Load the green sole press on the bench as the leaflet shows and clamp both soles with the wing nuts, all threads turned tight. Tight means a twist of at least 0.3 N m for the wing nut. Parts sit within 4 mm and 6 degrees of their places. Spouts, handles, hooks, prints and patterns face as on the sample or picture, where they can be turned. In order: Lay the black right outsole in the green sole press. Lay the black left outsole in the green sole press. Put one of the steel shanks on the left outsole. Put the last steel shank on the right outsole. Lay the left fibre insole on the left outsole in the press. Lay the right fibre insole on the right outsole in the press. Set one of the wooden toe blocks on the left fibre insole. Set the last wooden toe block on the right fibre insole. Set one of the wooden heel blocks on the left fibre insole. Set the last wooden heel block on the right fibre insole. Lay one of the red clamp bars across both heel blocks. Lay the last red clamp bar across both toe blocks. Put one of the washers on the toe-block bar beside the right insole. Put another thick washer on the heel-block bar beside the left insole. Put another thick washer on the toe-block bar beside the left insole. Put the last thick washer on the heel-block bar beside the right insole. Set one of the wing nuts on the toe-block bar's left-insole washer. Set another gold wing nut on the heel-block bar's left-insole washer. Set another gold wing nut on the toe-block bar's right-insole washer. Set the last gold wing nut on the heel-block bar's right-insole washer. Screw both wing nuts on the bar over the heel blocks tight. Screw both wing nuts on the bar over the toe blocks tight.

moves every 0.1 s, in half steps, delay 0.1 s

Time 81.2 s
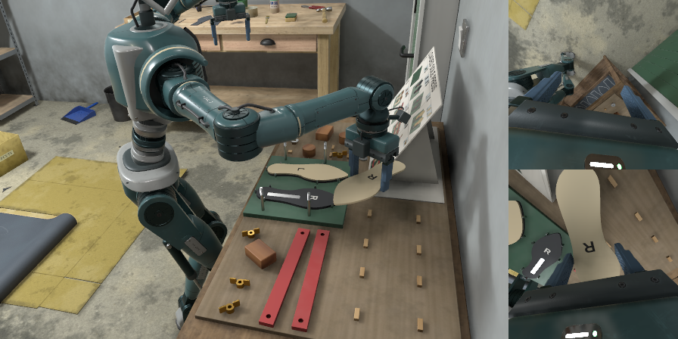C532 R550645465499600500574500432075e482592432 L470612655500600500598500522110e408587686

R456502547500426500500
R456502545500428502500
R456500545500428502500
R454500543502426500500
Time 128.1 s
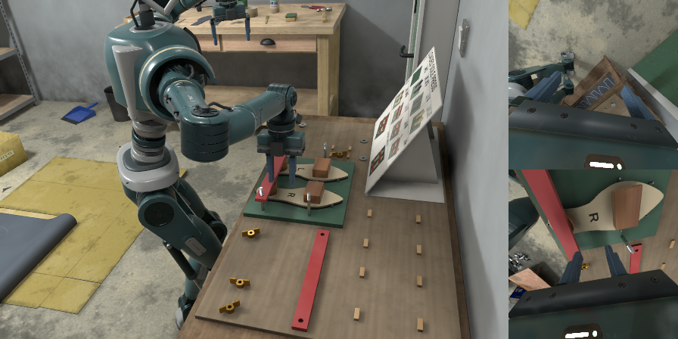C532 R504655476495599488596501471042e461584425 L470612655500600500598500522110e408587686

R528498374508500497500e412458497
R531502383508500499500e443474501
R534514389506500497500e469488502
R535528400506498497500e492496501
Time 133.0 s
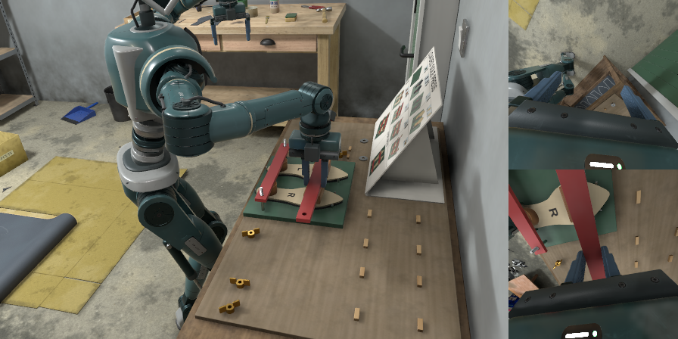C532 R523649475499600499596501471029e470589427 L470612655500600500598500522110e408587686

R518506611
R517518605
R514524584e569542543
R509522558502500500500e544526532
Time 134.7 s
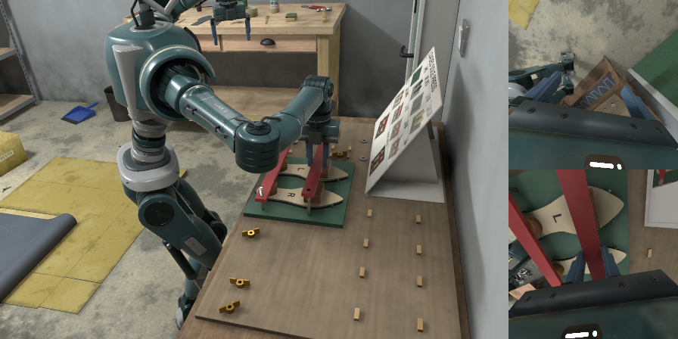C532 R528658504499600500596501471029e491603439 L470612655500600500598500522110e408587686

R500508500
R498508500
R498508500
R498506500
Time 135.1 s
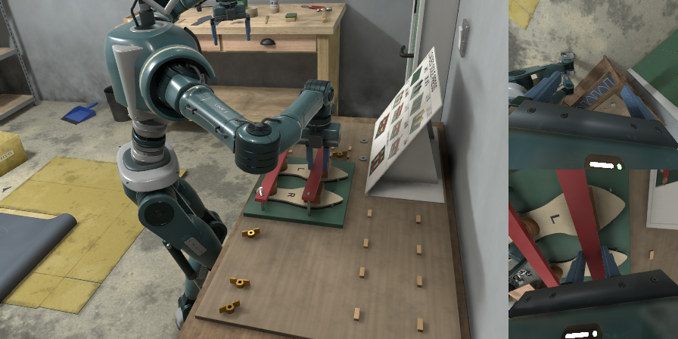C532 R528661504499600500596501471029e491604439 L470612655500600500598500522110e408587686

R500506500
R500508500
R500508500
R500508500
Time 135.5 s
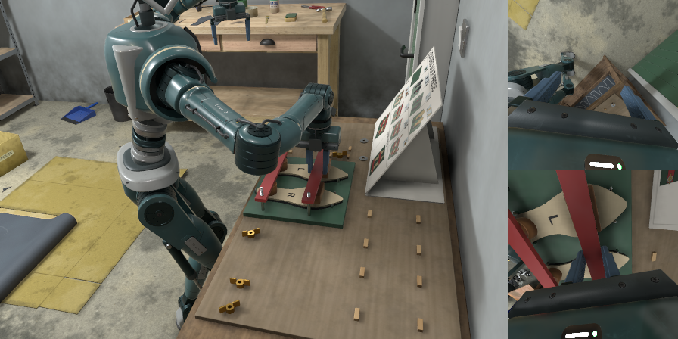C532 R528663504499600500596501471030e491604439 L470612655500600500598500522110e408587686

R500512500
R500496500
hold
hold
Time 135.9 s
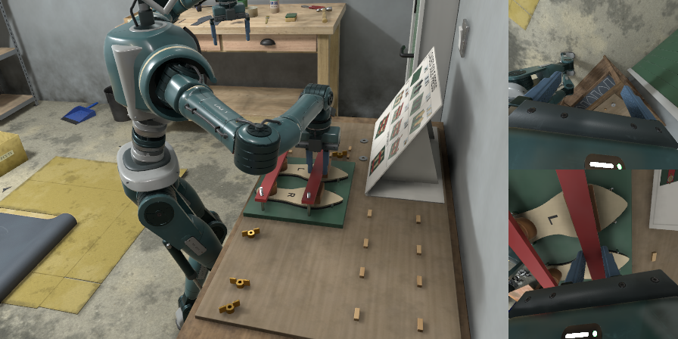C532 R528663504498600500596501471029e491604439 L470612655500600500598500522110e408587686

hold
hold
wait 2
R500494500498500500500
R500496500496500501500
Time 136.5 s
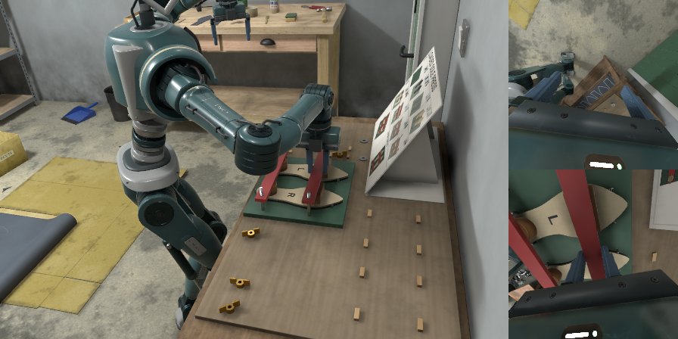C532 R528663504499600500596501471029e491604439 L470612655500600500598500522110e408587686

R500502500
R498508500
R498508500
R498508500
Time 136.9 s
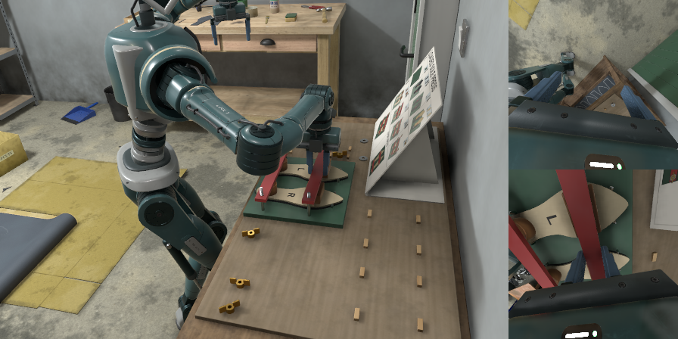C532 R528665504498600498596501471029e492605439 L471612655500600500598500522110e408587686

R500508500
R500504500
hold
hold
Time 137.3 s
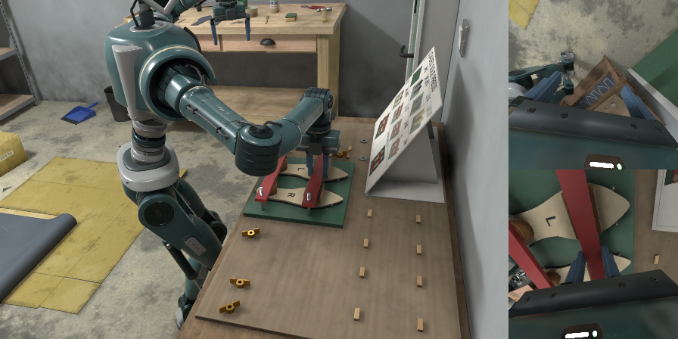C532 R528666504499600499596501471029e491605439 L470612655500600500598500522110e408587686

R500496500500500500500
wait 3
R500500500500500500511
hold
R500500500
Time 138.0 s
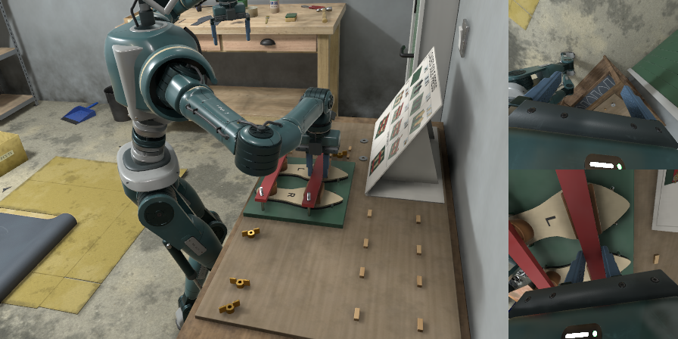C532 R528666504499600499596501471039e491605439 L470612655500600500598500522110e408587686

hold
R500498500
R498488500498500502500
R500476500498498502500
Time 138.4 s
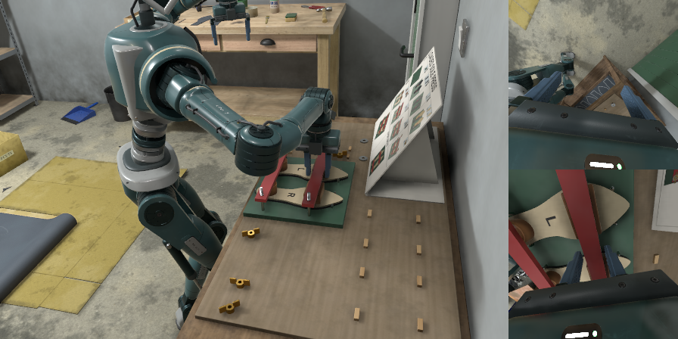C532 R528665504498600499596501471040e491605439 L470612655500600500598500522110e408587686

R507462507498492500500
R518456518500478500500
R539470539502454500500
R561486558502432500500
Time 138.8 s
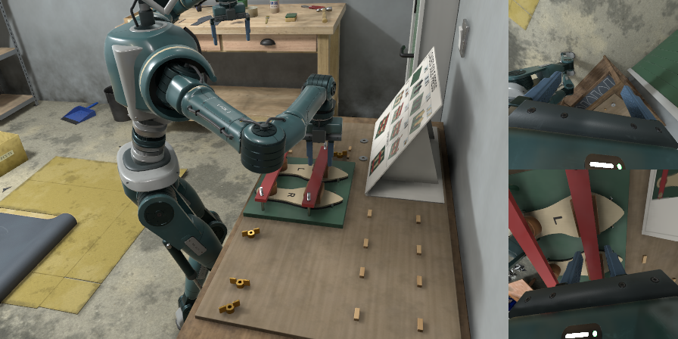C532 R532657508499600499599501489040e496606443 L470612655500600500598500522110e408587686

R577496574502412500500
R586506583502402500500
R592524588502398500500
R588542586502400498500
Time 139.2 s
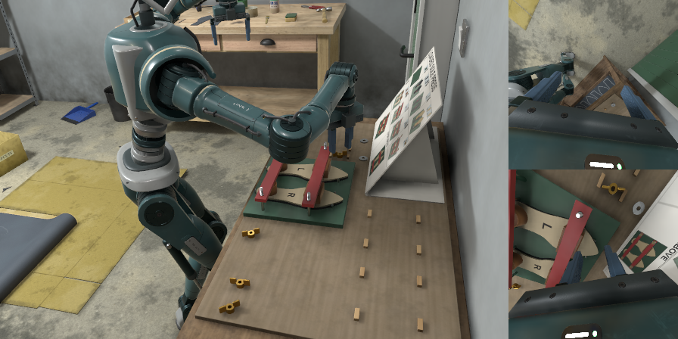C532 R551659526498600500582502557040e511611463 L470612655500600500598500522110e408587686

R583556581502406498500
R572562569502418498500
R552550549500440496500
R531532528500464496500
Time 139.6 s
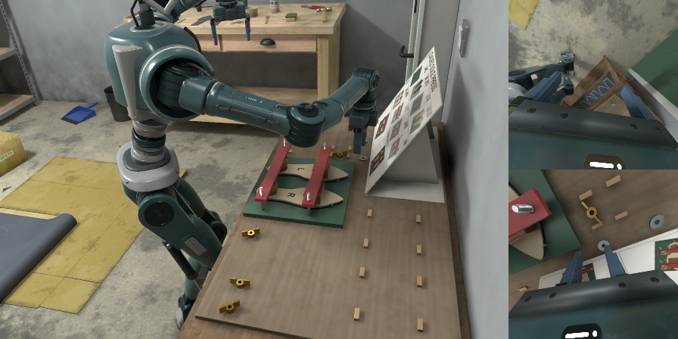C532 R566670541498600500536501593040e518614483 L470612655500600500598500522110e408587686

R515514510
hold
R500500498500500500500
hold
R500500500
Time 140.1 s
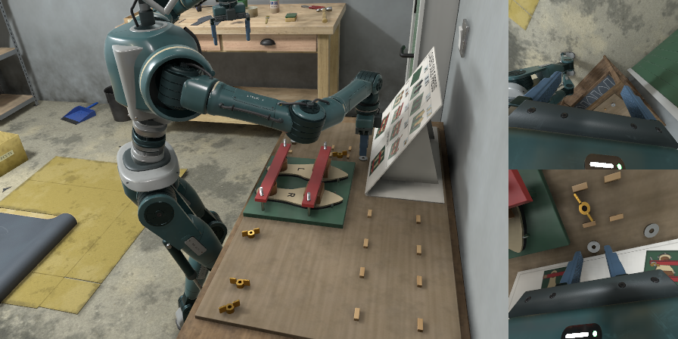C532 R567672542499600500529501596040e519614486 L470612655500600500598500522110e408587686

R500502500500500500497
R502510500
R502520500
R502530500
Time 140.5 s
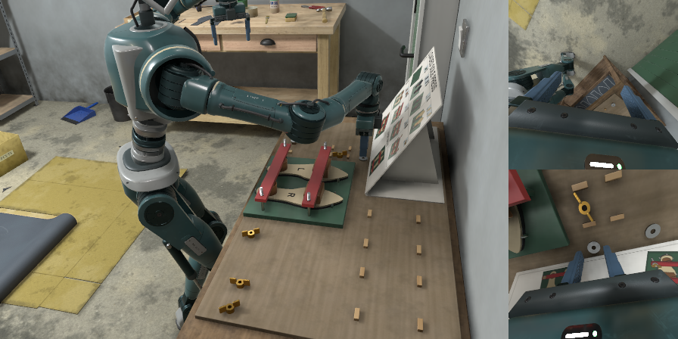C532 R568674542499600500529501596037e519615486 L470612655500600500598500522110e408587686

R502532500
R500524502
R500514502
R500506500
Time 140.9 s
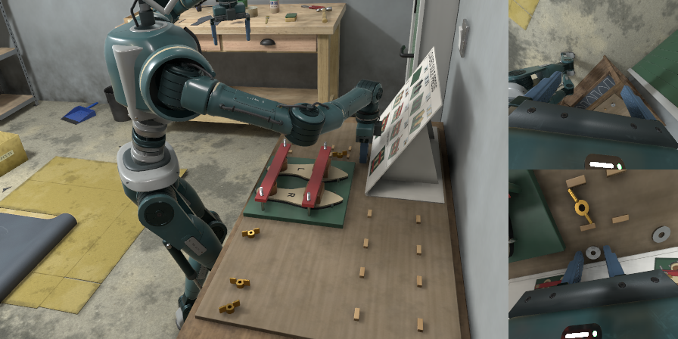C532 R568679542498600500529501596037e518617487 L470612655500600500598500522110e408587686

hold
hold
R500502500502500500476
hold
hold
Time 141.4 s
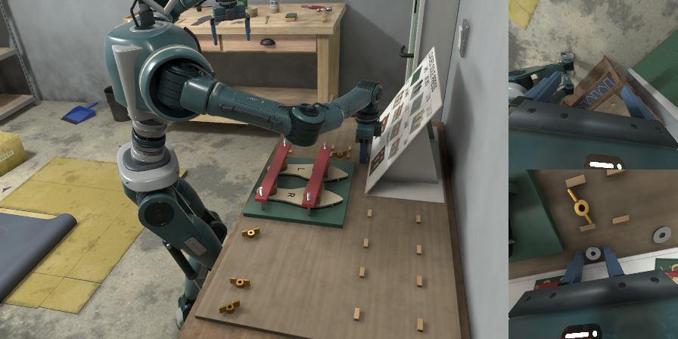C532 R568679542499600500529500596028e518617487 L470612655500600500598500522110e408587686

hold
R500496500
R500484500
R498464498
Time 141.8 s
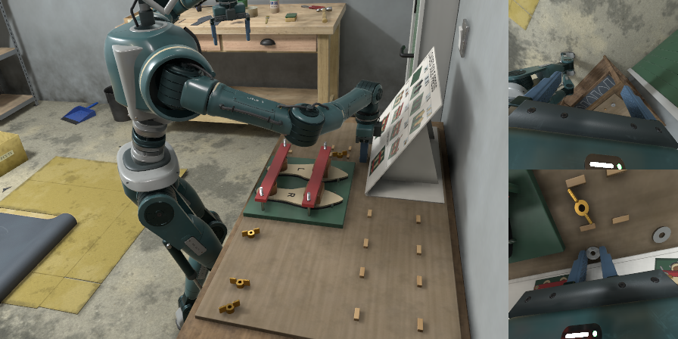C532 R568679542498600500529500596024e518617487 L470612655500600500598500522110e408587686

R491442489
R482426468
R462418435
R441422406
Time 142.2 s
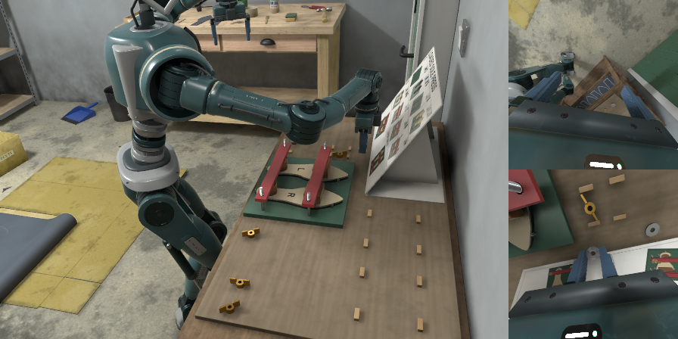C532 R565665537499600501529500596024e517611476 L470612655500600500598500522110e408587686

R428438384
R421458375498500500500
R417480377
R420496385
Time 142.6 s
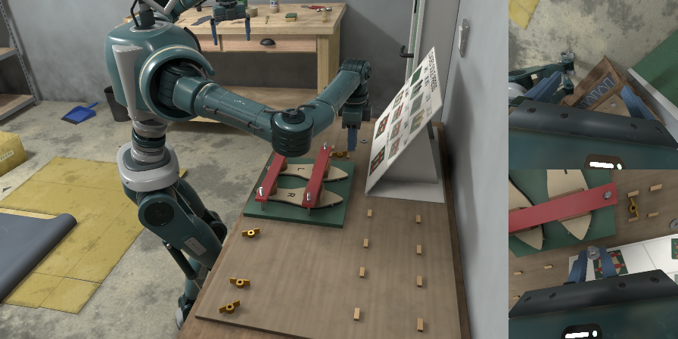C532 R549653512500600500529500596024e502605449 L470612655500600500598500522110e408587686

R425502394
R424502398
R427500408
R432502417
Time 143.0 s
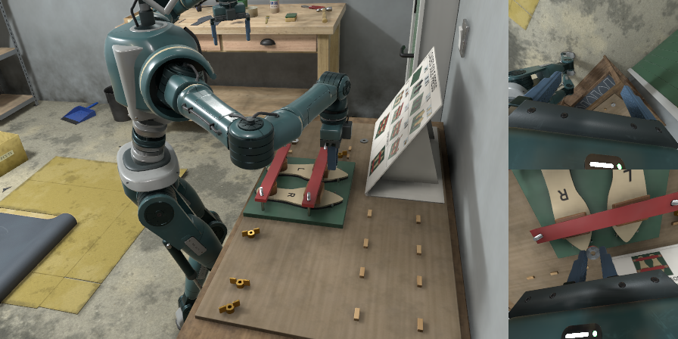C532 R532653489500600500529500596024e480595431 L470612655500600500598500522110e408587686

R438508428
R449514441
R465514461
R480512479
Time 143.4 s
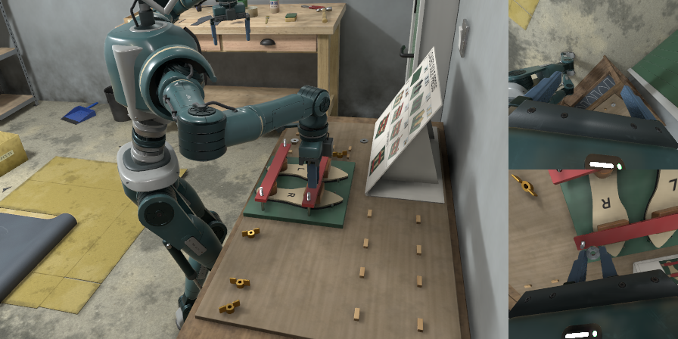C532 R520655474499600501529500596024e464585426 L470612655500600500598500522110e408587686

R493508491
hold
hold
hold
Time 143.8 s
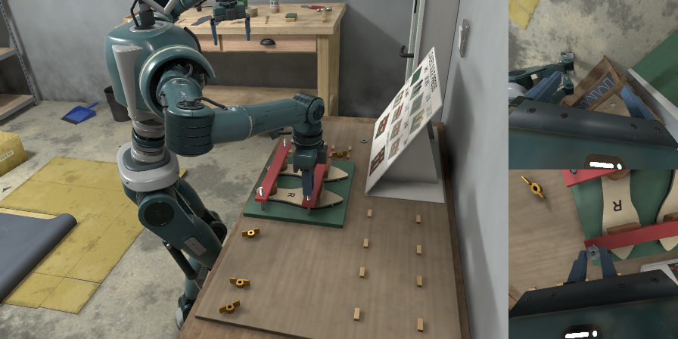C532 R518656473499600501529500596024e462584425 L470612655500600500598500522110e408587686

hold
R502504500
R504508500
R502510500
R500510500
R500512500
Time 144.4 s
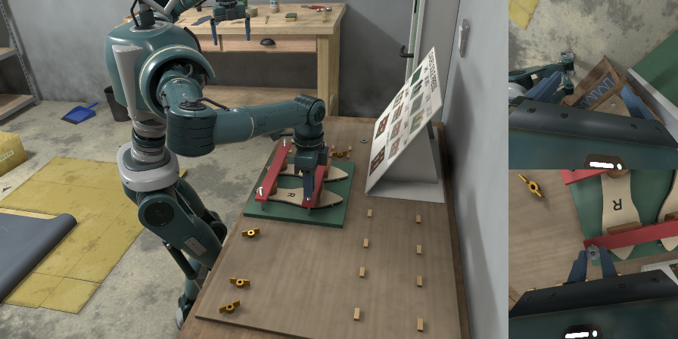C532 R519658473499600501529500596024e463585426 L470612655500600500598500522110e408587686

R502512500
R502512500
R500510500
R498510500
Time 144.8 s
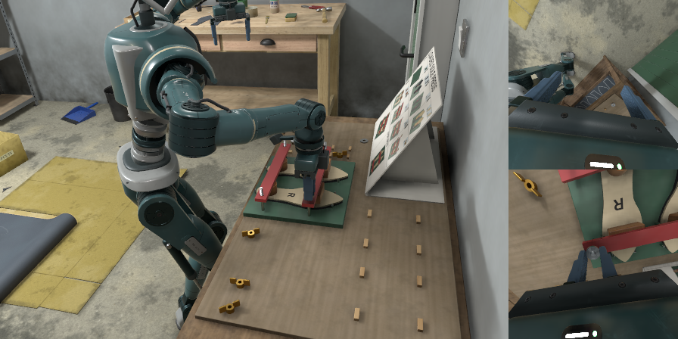C532 R519660473499600501529500596024e464585426 L470612655500600500598500522110e408587686

R500510500
R500512500
R500512500
R500510500
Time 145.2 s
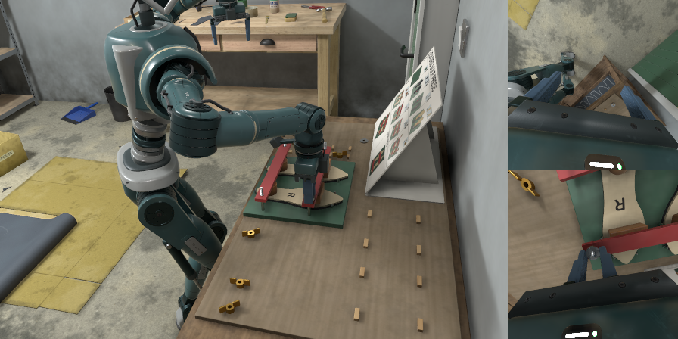C532 R519663473499600501529500596024e465585426 L470612655500600500598500522110e408587686

R500506500
hold
hold
R500500500
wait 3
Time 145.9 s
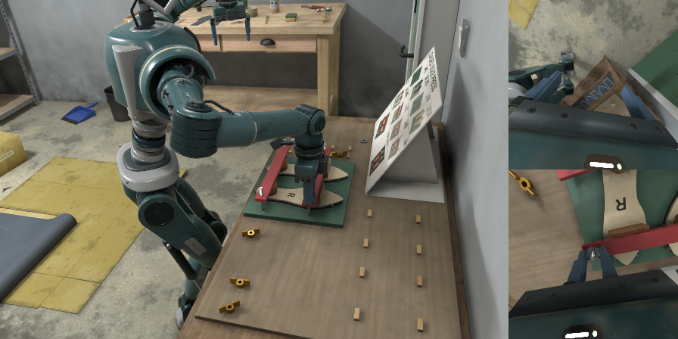C532 R519663473499600500529500596024e465585426 L470612655500600500598500522110e408587686

R500502500500500500514
hold
hold
hold
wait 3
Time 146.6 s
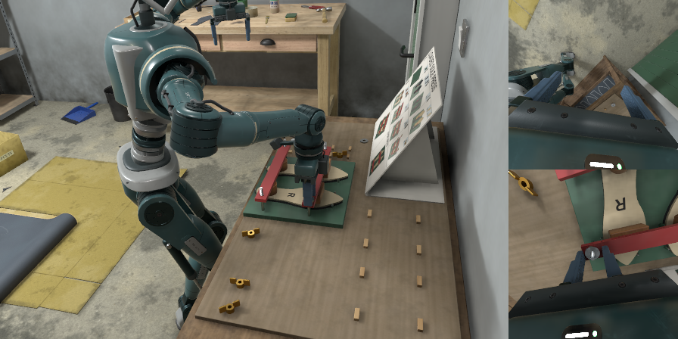C532 R519663473499600500529500596038e465585426 L470612655500600500598500522110e408587686

hold
R500496498
R500486500
R500470504
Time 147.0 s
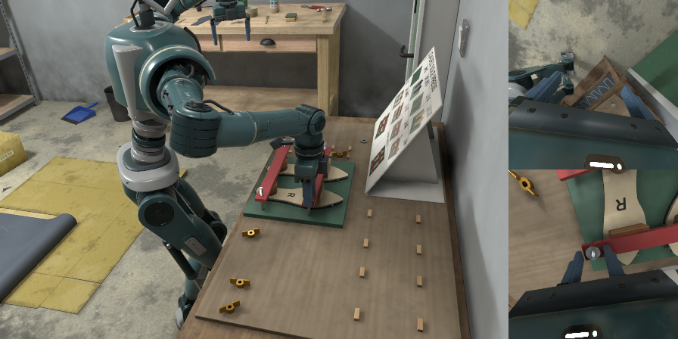C532 R519662473499600501529500596038e464585426 L470612655500600500598500522110e408587686

R501450512
R502442531
R504456561
R507474592
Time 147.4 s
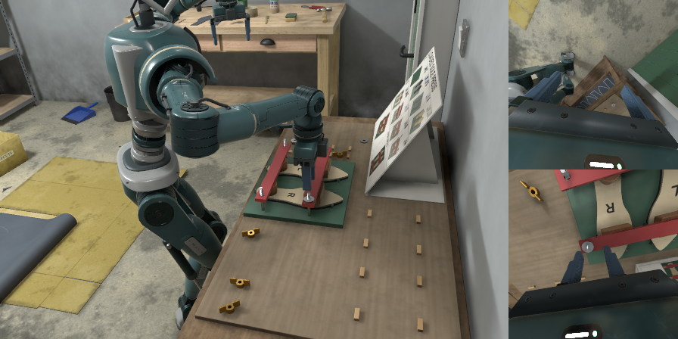C532 R519651480499600501529500596038e468587426 L470612655500600500598500522110e408587686

R508490616
R508498628
R510500632e618568575
R510500632e613558595
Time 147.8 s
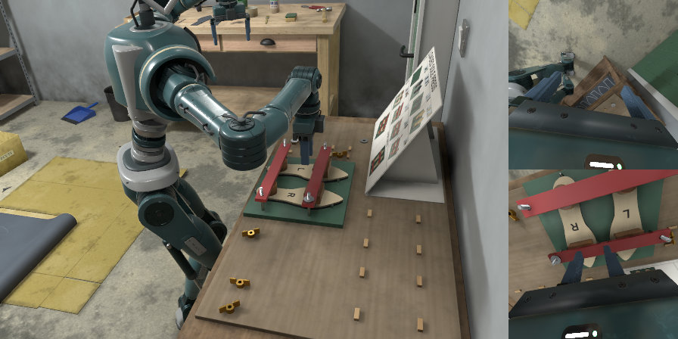C532 R521650507499600500529500596038e491602439 L470612655500600500598500522110e408587686

R510500632e602548603
R508502632
R508500632502500500500
R508500634e567504625
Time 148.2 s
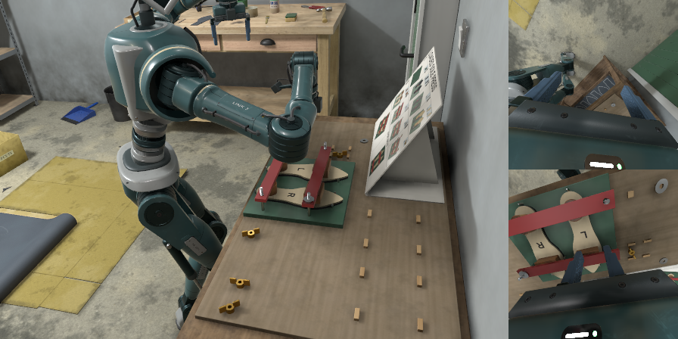C532 R523650536499600500529501596038e512611464 L470612655500600500598500522110e408587686

R508500634e556484620
R508502634e545474625
R509508634e531484625
R509520634
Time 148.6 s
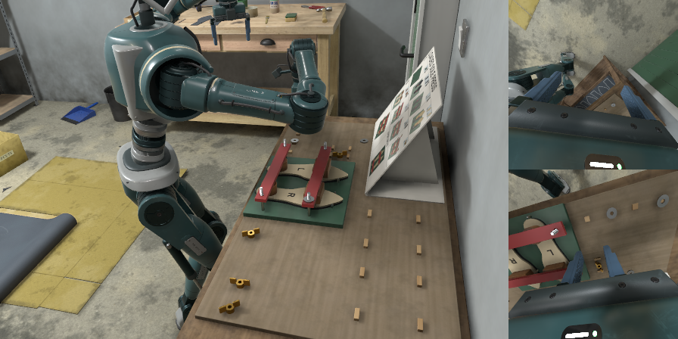C532 R525651565499600499529501596038e522607491 L470612655500600500598500522110e408587686

R509544634
R508562630502500500500
R507572622
R507568602502498500500
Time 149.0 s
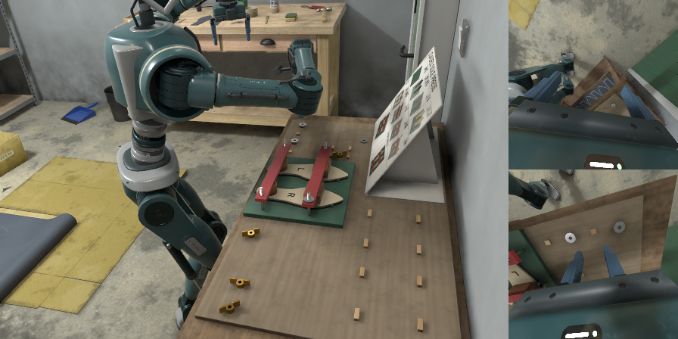C532 R526662593499600499530501595038e519610519 L470612655500600500598500522110e408587686

R505552571
R505530541
R504514517
hold
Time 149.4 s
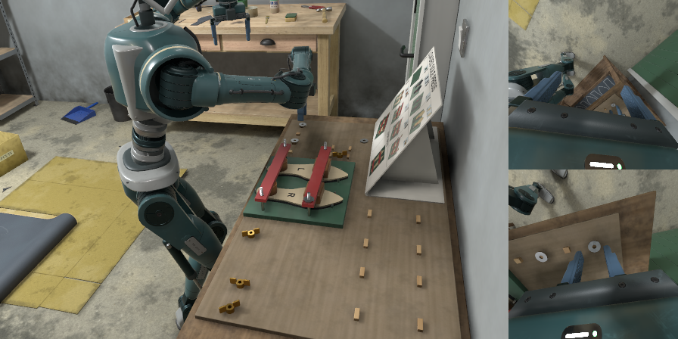C532 R527670604499600500529501596038e515612530 L470612655500600500598500522110e408587686

hold
hold
R500508500
R502518498
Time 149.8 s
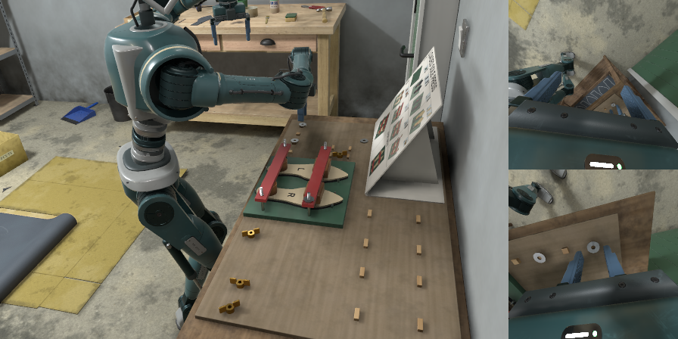C532 R527671604499600500529500596038e515613530 L470612655500600500598500522110e408587686

R502528498
R502534498
R500528500
R500516500
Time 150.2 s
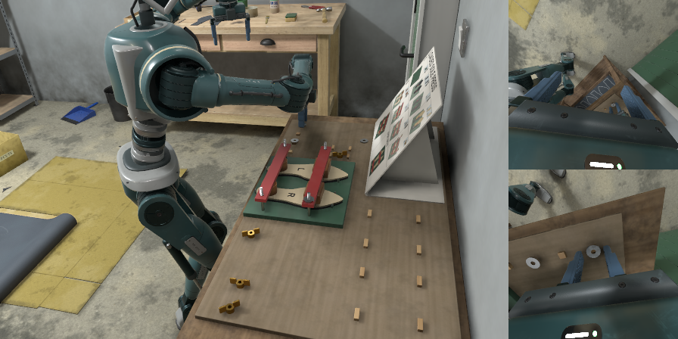C532 R527677604499600500529500596038e514615530 L470612655500600500598500522110e408587686

hold
R500502500
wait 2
R500500500500500500476
hold
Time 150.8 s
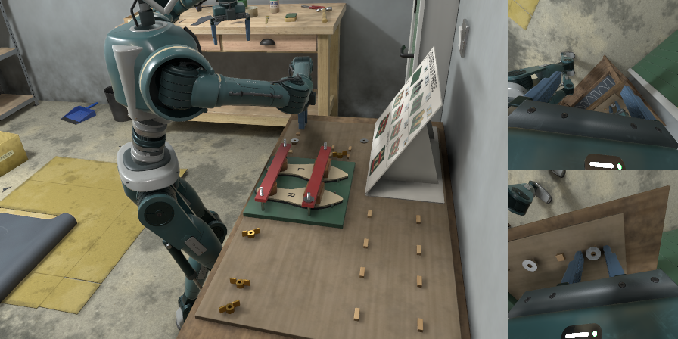C532 R527678604499600500529500596038e514616530 L470612655500600500598500522110e408587686

hold
hold
hold
hold
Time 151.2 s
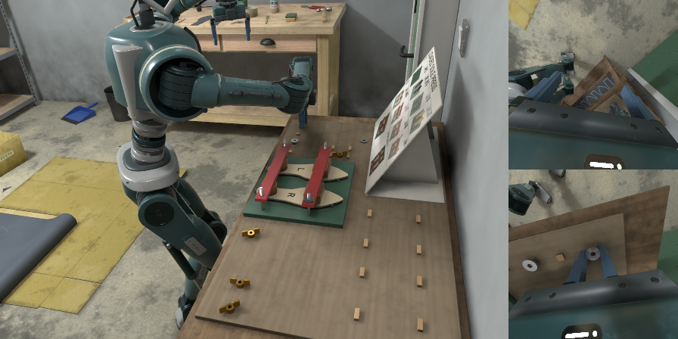C532 R527678604499600500529500596024e514616530 L470612655500600500598500522110e408587686

R500496500
R498484498
R497470492
R492448471
R485426446
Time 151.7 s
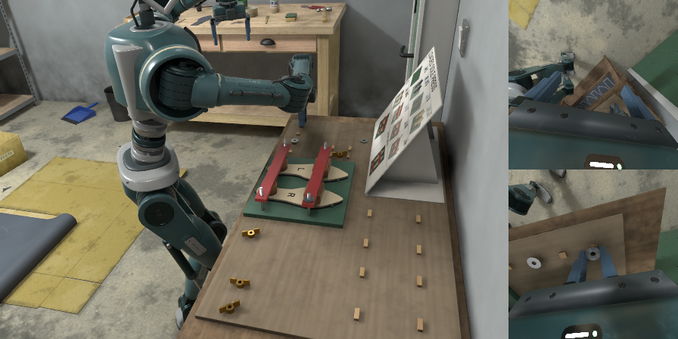C532 R527673602499600500529500596024e516613526 L470612655500600500598500522110e408587686

R474418418500500502500
R466420397e525482398
R464432385500500502500
R462446380
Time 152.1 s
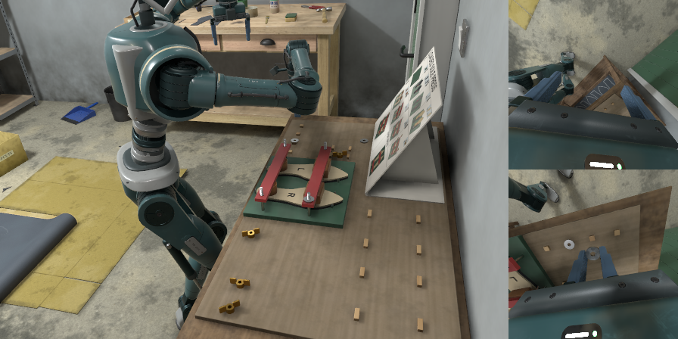C532 R521656583499600501529499596024e522609505 L470612655500600500598500522110e408587686

R462472380
R462494380
R463516391
R468528401
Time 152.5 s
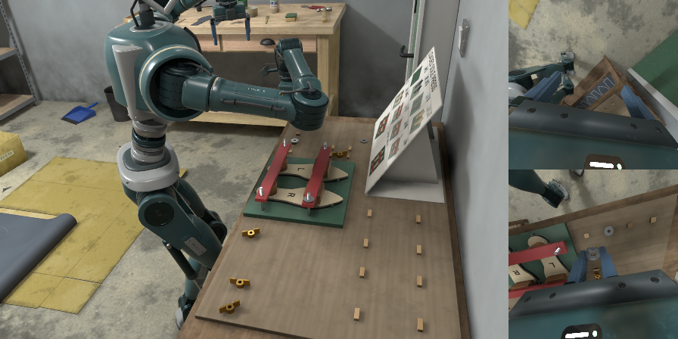C532 R513651558498600501529499596024e519609480 L470612655500600500598500522110e408587686

R477528429
R485524456500500502500
R493514479
R499504494
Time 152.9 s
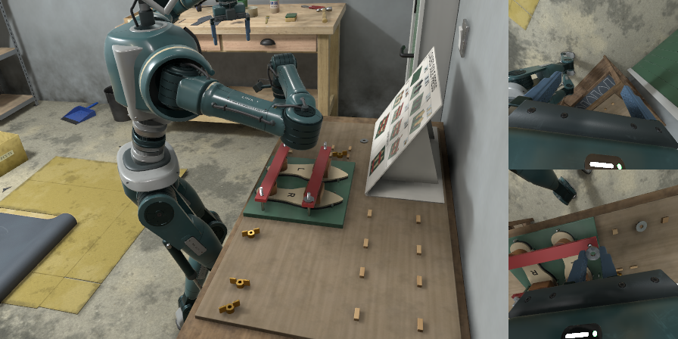C532 R508656544497600501529500596024e514610468 L470612655500600500598500522110e408587686

hold
hold
hold
R500504500
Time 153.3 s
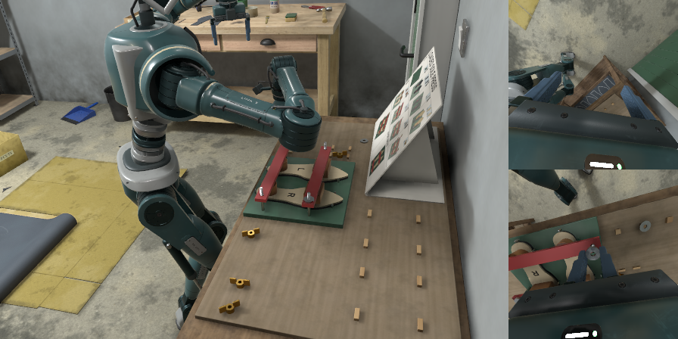C532 R508656544497600501529500596024e514610468 L470612655500600500598500522110e408587686

R500508500
R502510500
R502510500
R500510500
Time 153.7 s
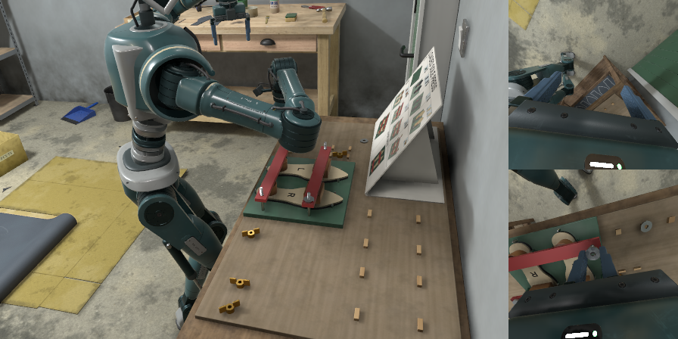C532 R509658544497600501529500596024e514611468 L470612655500600500598500522110e408587686

R498512500
R500512500
R500510500
R500510500
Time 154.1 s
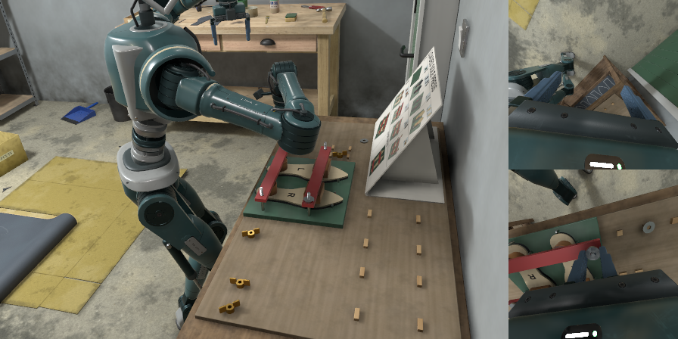C532 R509661544497600501529500596024e514612468 L470612655500600500598500522110e408587686

R500512500
R500512500
R500510500
R500510500
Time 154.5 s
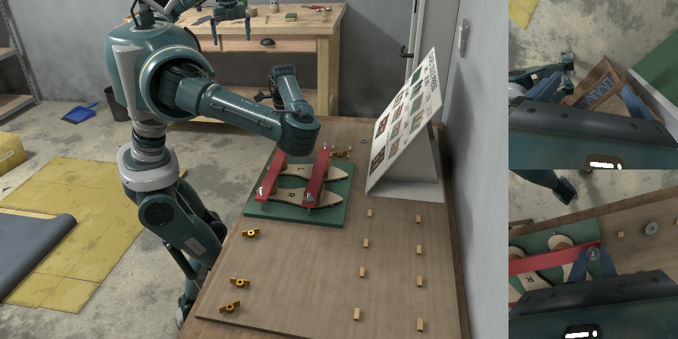C532 R508663544497600501529500596024e513613468 L470612655500600500598500522110e408587686

R500508500
R500508500
R500500500
hold
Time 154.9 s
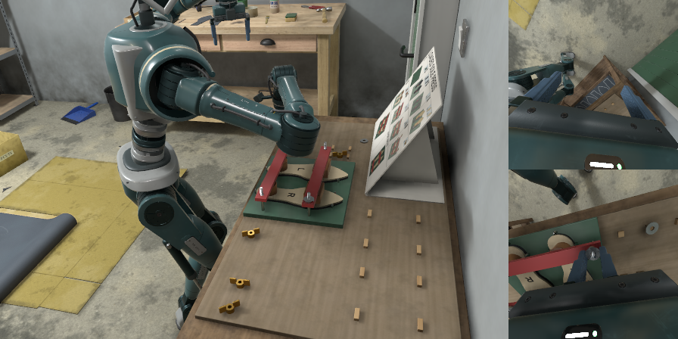C532 R508663544497600501529500596024e513613468 L470612655500600500598500522110e408587686

hold
hold
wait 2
R500502500500500500514
hold
